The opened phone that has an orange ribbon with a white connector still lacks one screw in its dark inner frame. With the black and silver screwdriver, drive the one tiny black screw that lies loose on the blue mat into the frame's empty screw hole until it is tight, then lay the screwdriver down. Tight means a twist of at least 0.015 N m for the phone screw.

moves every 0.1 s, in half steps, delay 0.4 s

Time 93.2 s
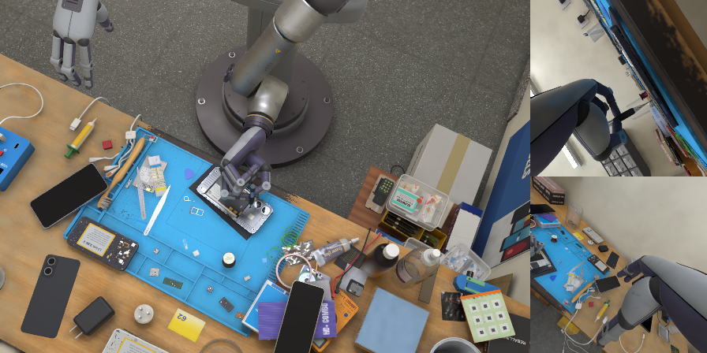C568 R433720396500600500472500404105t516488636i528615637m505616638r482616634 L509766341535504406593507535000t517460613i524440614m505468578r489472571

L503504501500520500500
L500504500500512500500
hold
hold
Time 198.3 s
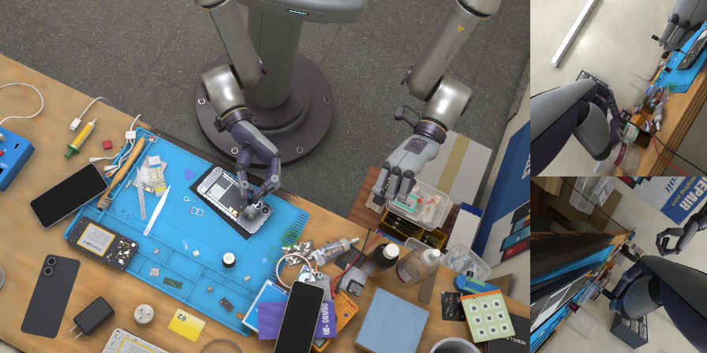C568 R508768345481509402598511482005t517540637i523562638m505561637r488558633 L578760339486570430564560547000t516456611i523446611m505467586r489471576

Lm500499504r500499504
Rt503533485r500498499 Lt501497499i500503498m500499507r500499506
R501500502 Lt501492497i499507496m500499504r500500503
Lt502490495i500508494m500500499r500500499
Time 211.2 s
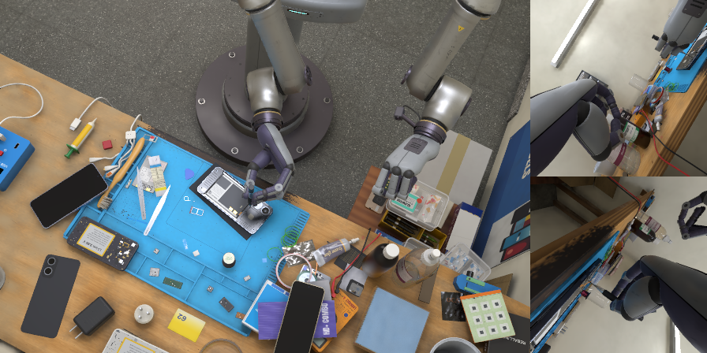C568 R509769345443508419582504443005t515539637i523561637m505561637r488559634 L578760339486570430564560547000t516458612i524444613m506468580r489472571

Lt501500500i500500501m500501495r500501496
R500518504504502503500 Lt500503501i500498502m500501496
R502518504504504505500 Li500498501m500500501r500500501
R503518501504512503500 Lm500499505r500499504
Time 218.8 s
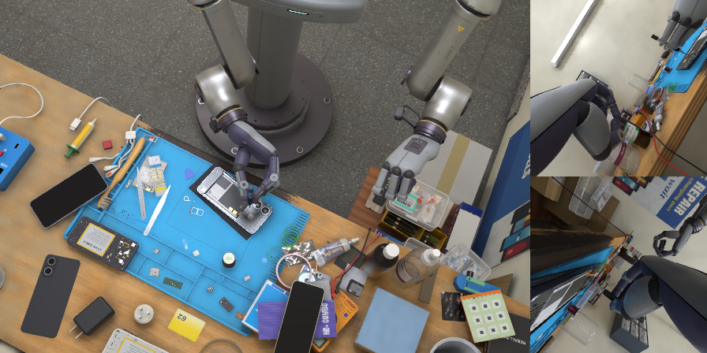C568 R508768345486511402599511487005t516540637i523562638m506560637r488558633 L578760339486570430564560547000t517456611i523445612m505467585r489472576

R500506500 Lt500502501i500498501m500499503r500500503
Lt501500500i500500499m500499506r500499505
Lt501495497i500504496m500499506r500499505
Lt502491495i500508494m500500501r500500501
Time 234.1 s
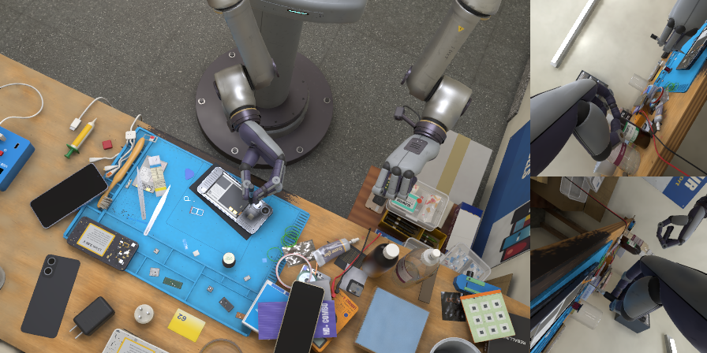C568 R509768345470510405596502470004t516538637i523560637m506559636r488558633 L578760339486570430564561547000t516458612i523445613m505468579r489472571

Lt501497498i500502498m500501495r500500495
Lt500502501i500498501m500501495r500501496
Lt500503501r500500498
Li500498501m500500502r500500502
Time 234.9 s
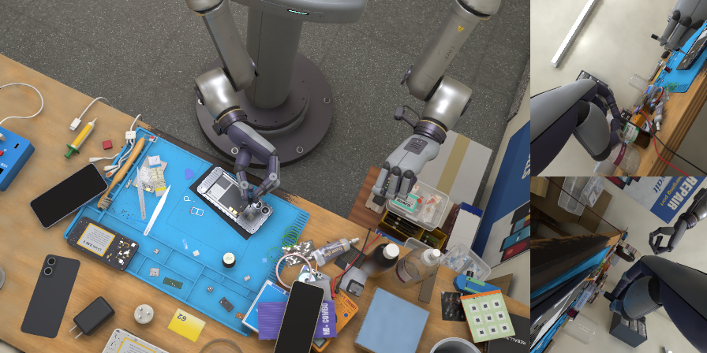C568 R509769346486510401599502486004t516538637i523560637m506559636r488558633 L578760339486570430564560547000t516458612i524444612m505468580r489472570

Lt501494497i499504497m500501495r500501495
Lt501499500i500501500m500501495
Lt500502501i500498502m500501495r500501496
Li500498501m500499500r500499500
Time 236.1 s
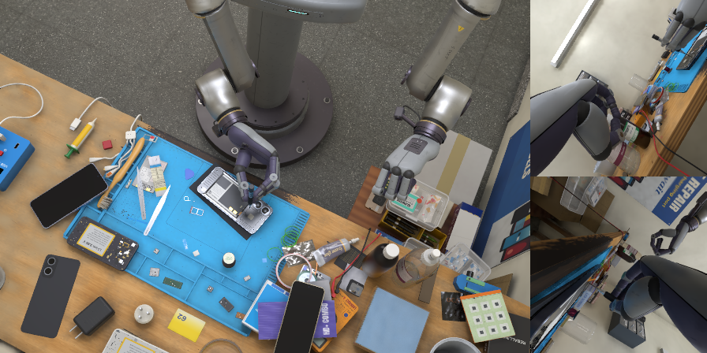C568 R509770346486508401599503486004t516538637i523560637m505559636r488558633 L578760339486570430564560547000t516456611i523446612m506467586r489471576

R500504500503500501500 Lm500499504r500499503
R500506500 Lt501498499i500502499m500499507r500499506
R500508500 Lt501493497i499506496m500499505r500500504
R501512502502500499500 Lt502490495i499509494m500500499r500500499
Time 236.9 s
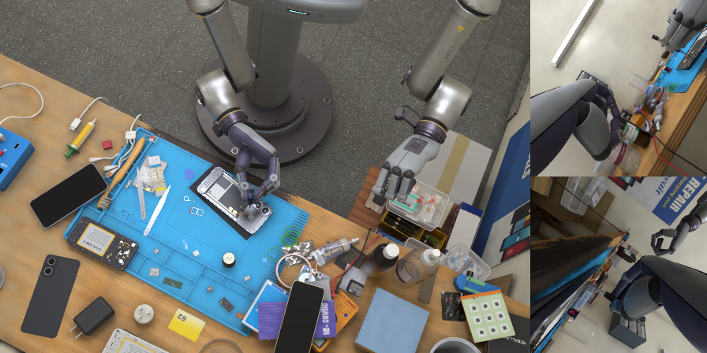C568 R509770345486509401599504486004t515538637i523559637m506559636r488558633 L578760339486570430564560547000t516456611i523446612m505467586r489471576

Lm500500502r500499502
Lm500499506r500499505
R501514502503502501500 Lt501496498i500504498m500499507r500499506
R501514502503510501500 Lt502492495i500508495m500499503r500500502
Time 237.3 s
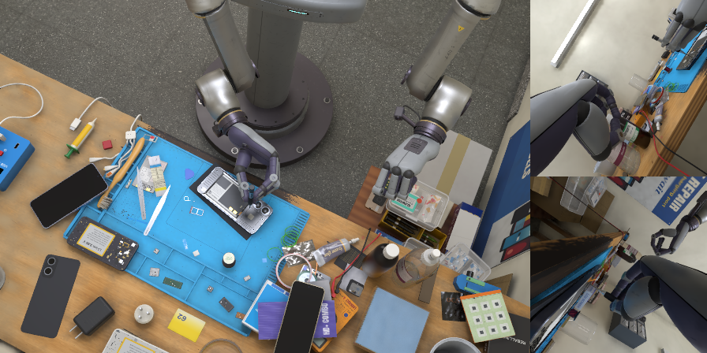C568 R509770345486509401599503486004t515538637i523559637m505559636r488558633 L578760339486570430564561547000t516457611i523445612m505468580r489472571

R504514503502518499500 Lt502491495i500508495m500500498r500500498
R504514503504522498500 Lt501495497i499505497m500501495r500500495
R504514503504520500500 Lt501499500i500501500m500501495r500501496
R503514501503512501500 Lt500502501i500498502m500501495r500501497
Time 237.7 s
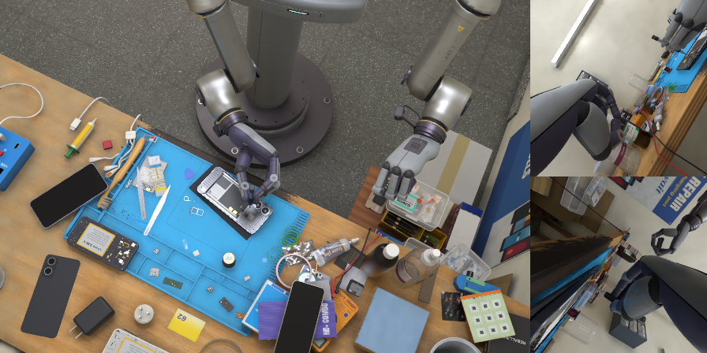C568 R509770345486509401599503486004t515538637i523559637m506559636r488558633 L578760339486570430564560547000t516457612i524444612m505468585r489471575

R501514502 Li500498501m500500499r500500501
Lm500499504r500499503
Lt501498499i500501499m500499507r500499506
Lt501494497i499505496r500500504
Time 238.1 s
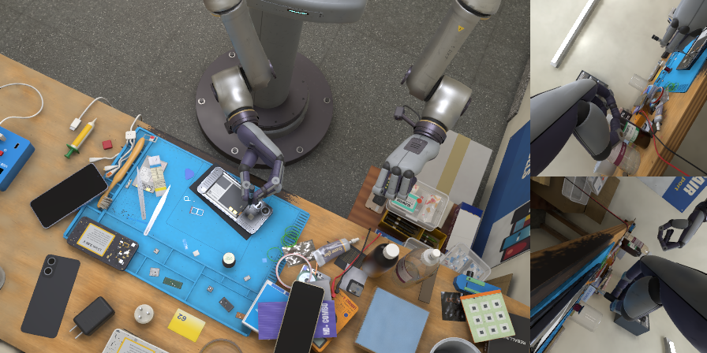C568 R509770345472509405596503472004t515538637i523559637m505559636r488558634 L578760339486570430564560547000t516456612i523446612m506468581r489472571

R499514503502506499500 Lt502491495i500508494m500501500r500500499
R499514503499514498500 Lt501495497i500505496m500501495r500501495
R504514503499522498500 Lt501499500i500501500
R503514501502524499500 Lt500502501i500498501m500501495r500501496
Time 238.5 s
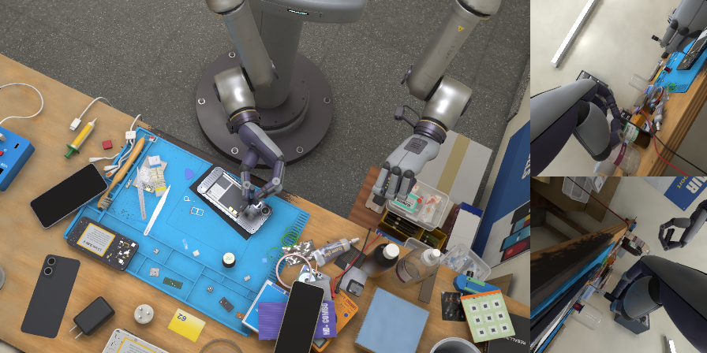C568 R509770345471509405596503471004t515538637i523559637m506559636r488558634 L578760339486570430564560547000t516458612i524444613m506468583r489471574

R504514503 Lt500503501i500497501m500499500r500499500
R501514502503506501500 Lt500502500m500499504r500499504
Lt501499499i500501499m500499507r500499506
Lt501494497i499506497m500499505
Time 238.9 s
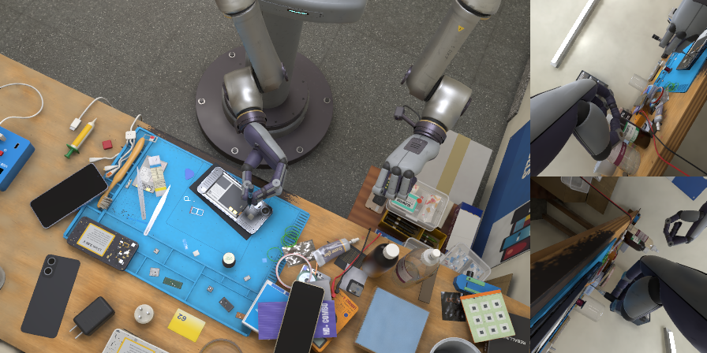C568 R509770345460507409592501460004t515538637i523559637m506559636r488558634 L578760339486570430564560547000t516456611i523446612m505468581r489472571

R499514503504500498500 Lt501491495i499509494m500500499r500500499
R499514503504502498500 Lt501492496i499507495m500500496r500500496
R499514503505506497500 Lt501497499i500502499m500501495
R501514502504514498500 Lt501501501i500498502m500501495r500501496
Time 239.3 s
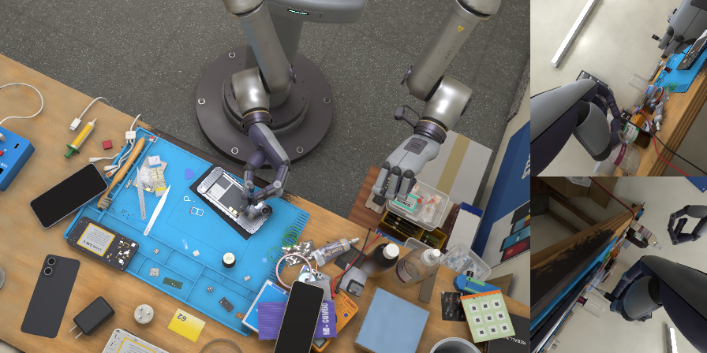C568 R509770345456507410590502456004t515538637i523559637m505559636r488558634 L578760339486570430564560547000t516458612i524444612m506468584r489471574

R503514501504518498500 Lt500502501i500497502m500500497r500501498
R503514501504512498500 Li500498501m500500502r500500502
Lt500501500m500499506r500499505
Lt501496498i500504497m500499507r500499506
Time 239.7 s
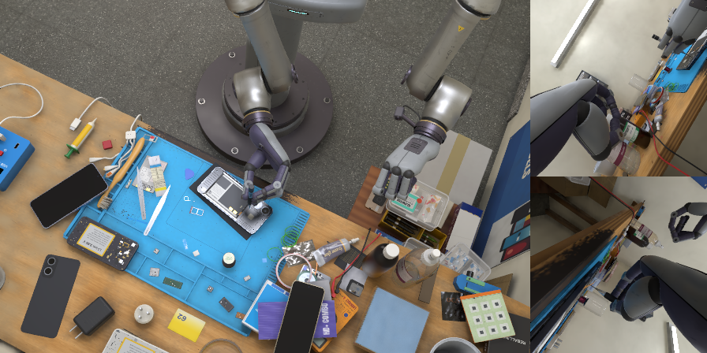C568 R509770345453509412588501453004t515538637i523559637m505559636r488558634 L578760339486570430564560547000t516456611i523446612m505468582r489471572

Lt502492495i500508494m500499503r500500502
R499514503503502501500 Lt502491495i500508494m500500498r500500498
R501514502502508499500 Lt501494497i499505497m500501495r500500495
R501514502502514499500 Lt501499500i500501500m500501495r500501496
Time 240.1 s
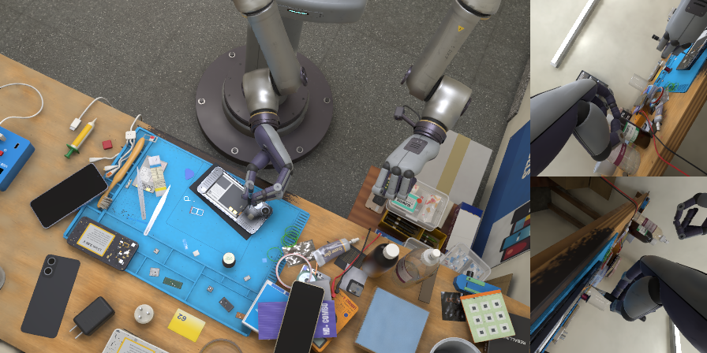C568 R509770345447509415585501447004t514538637i523559637m505559636r488558634 L578760339486570430564560547000t516458612i524444613m506468584r489471574

R503514501502522499500 Lt500502501i500498502m500501495r500501497
R504514500502526499500 Li500498501m500500499r500500499
R503514501504518498500 Lm500499504r500499503
Lt501498499i500501499m500499507r500499506
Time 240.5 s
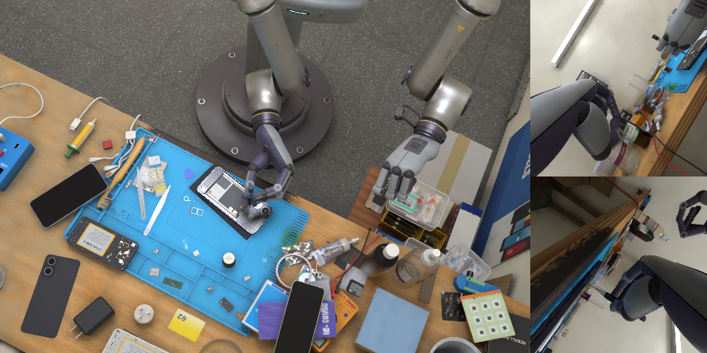C568 R509770345444509417583500444004t514538637i523559637m506559636r488558634 L578760339486570430564560547000t516456611i523446612m506468582r489471572

R499514503 Lt501494497i499505496r500500505
Lt502491495i500508494m500501500r500501500
Rt508545476m500490495 Lt501495497i500505496m500501495r500501495
R501516502504506500500 Lt501500500i500501500
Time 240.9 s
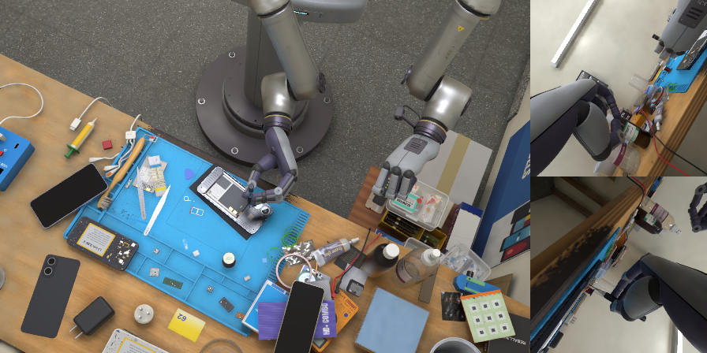C568 R509770345434509426575500433004t514538637i523559637m505559636r488558634 L578760339486570430564560547000t516458612i524444613m505468581r489472571

R503518501504512500500 Lt500502501i500498501m500501495r500500496
R504518500504518500500 Lt500502501i500497501m500499500r500499501
R503518501504520500500 Lm500499504r500499504
R503518501504514498500 Lt501499499i500501499m500499507r500499506
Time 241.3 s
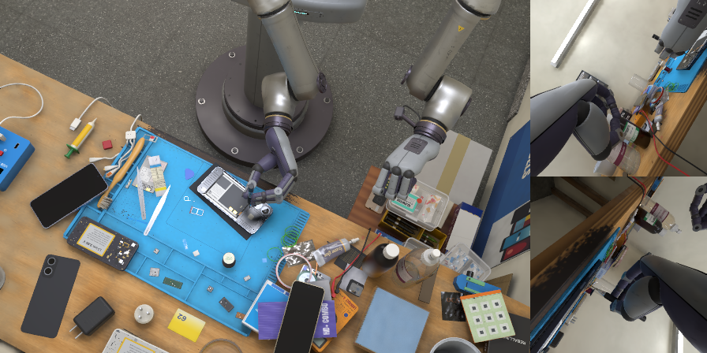C568 R509770345433509426574500433004t514538637i523559637m505559636r488558634 L578760339486570430564560547000t516456611i523446611m505468582r489472572

Lt501494497i499506497m500499505r500500504
Rt511545476i498475487r501493497 Lt501491495i499509495m500500499r500500499
Lt501492496m500500496r500500496
Lt501497498i500502498m500501495r500500495
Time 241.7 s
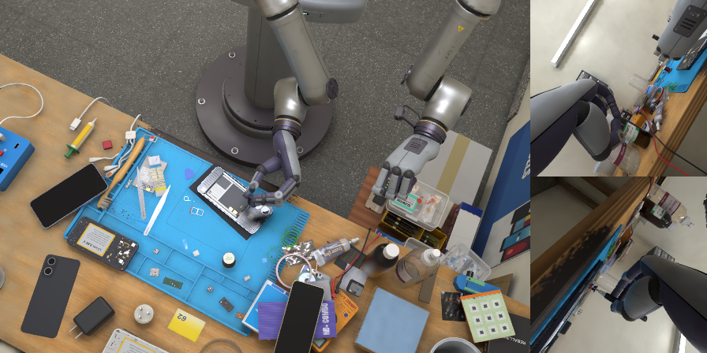C568 R509770344425509434566501425004t513538637i523559637m505560636r488558634 L578760339486570430564560547000t516458612i524444613m506468581r489472572

R501506502 Lt501501501i500498501m500501495r500501496
R500500500 Lt500502501i500497501m500500497r500501498
R500496500502498499500 Lt500502501m500500502r500500502
R500492500500492500500 Lm500499506r500499505
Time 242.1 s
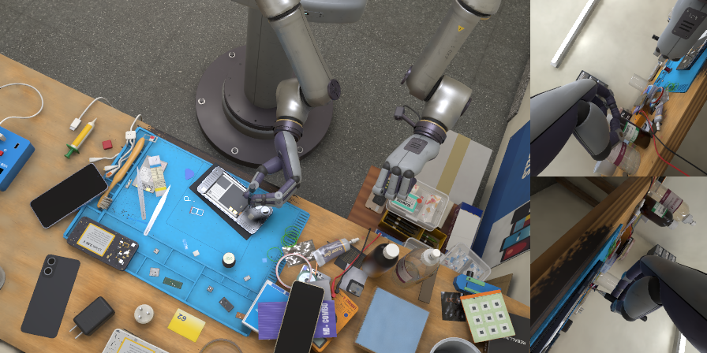C568 R509770344424510436564501423004t514538637i523559637m506560636r488558634 L578760339486570430564560547000t516456611i523447612m506468583r489471573

R498490501500484500500 Lt501496498i500504498m500499507r500499506
R495492503500474500500 Lt502491495i500508495m500500503r500500502
R494496505498464501500 Lt502491495i500508495m500500498r500500498
R492498506498460501500 Lt501495497i500505497m500501495r500500495
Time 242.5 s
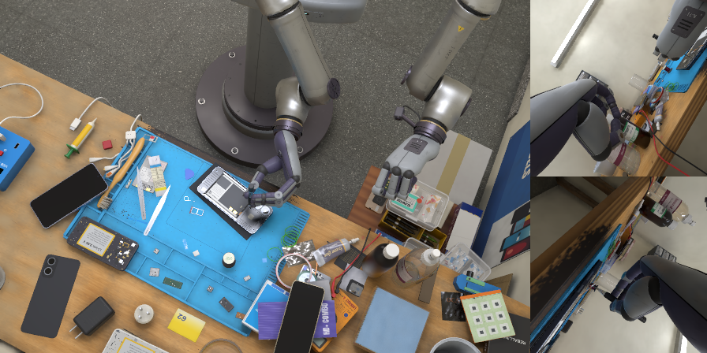C568 R509770344425510435565502424005t515538637i523560637m506559636r488557633 L578760339486570430564560547000t516458612i524444613m505468581r489472572

R492500506500458500500 Lt501499500i500501500m500501495r500501496
R491500504500456500500 Lt500502501i500498501m500501495r500501497
R491500504500456500500 Lm500499500r500499500
R490502503500458500500 Li500498500m500499504r500499503
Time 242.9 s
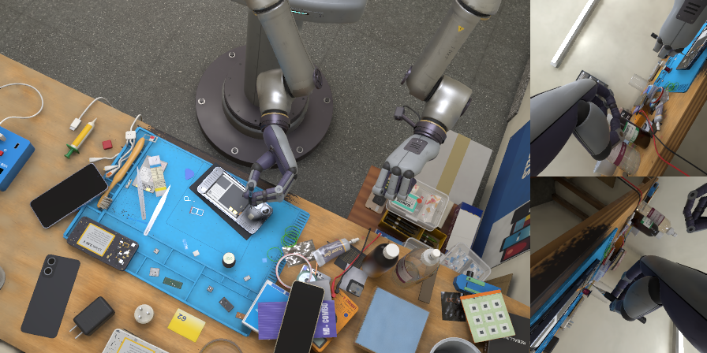C568 R509768345440510420580502440005t515538637i523560637m505559636r488557633 L578760339486570430564561547000t516456611i523446611m505468584r489471574

R492502502500462500500 Lt501498499i500501499m500499507r500499506
R494502501500470500500 Lt501494496i500505496r500500504
R496502500499484498500 Lt501491495i499508495m500500499r500501500
Lt501495497i500505497m500501495r500501496
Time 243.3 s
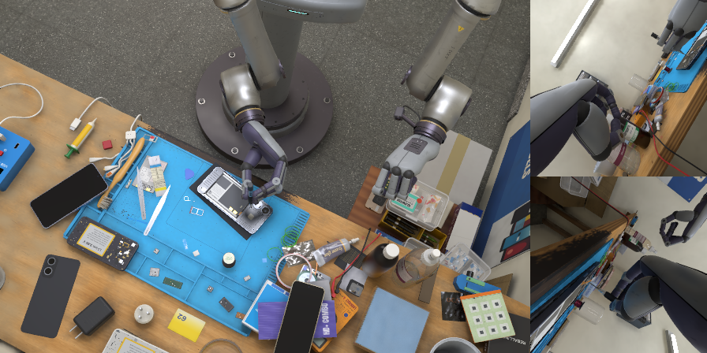C568 R509768345469510406595502469004t515538637i523560637m506559636r488557633 L578760339486570430564561547000t516458612i523444613m506468580r489472571

R500502500500498500500 Lt501499500i500501500r500501495
Lt500503501i500497502m500501495r500501496
Li500497501m500499500r500499500
Lm500499504r500499503
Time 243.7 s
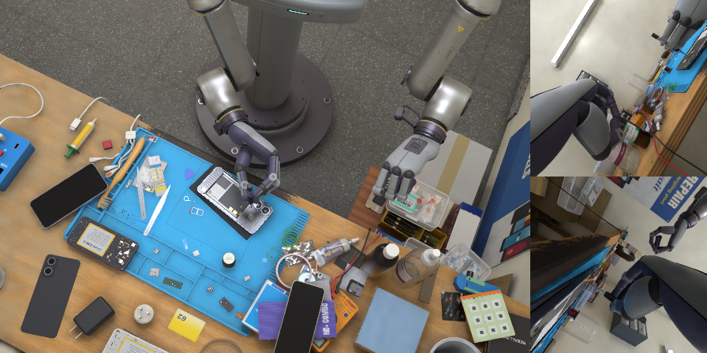C568 R509769346486511402599501486004t515538637i523560637m506559636r488557633 L578760339486570430564561547000t516456611i523446611m505467584r489472575

Lt501498499i500502499m500499507r500499506
R500500500500500504500 Lt502493497i500507496m500500504r500500504
R500500500502500508500i498473485 Lt502490495i499509494m500500499r500500499
R502500499502500508500 Lt501494497i499505497m500501495r500500495
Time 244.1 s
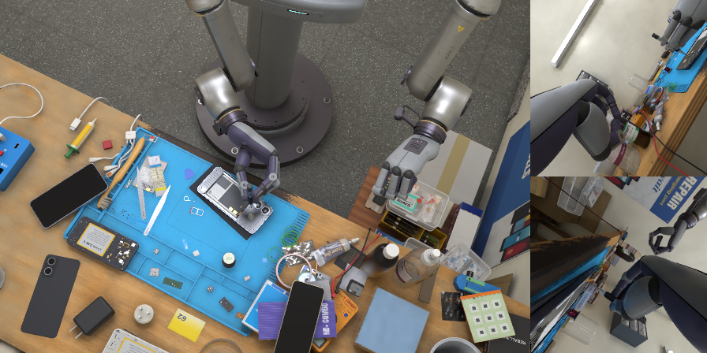C568 R509769346486511402599501486004t515538637i523560637m505559636r488557633 L578760339486570430564560547000t516458612i524444613m506468580r489472571

Lt501499500i500501500m500501495
R500502500501500502500 Lt500502501i500498502m500501495r500501496
Li500498501m500499500r500500501
Lm500499504r500500504
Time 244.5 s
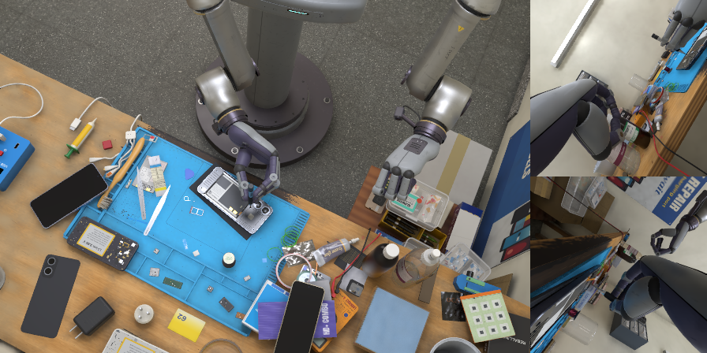C568 R509769346486511402599505487004t515538637i523560637m505559636r488557633 L578760339486570430564560547000t516456611i523446611m506468584r489472574

Lt501498499i500501499m500499507r500499506
Lt501494497i500505496
Lt501491495i499508494m500500499r500500499
R500500500501500502500 Lt501494497i500505496m500501495r500500495
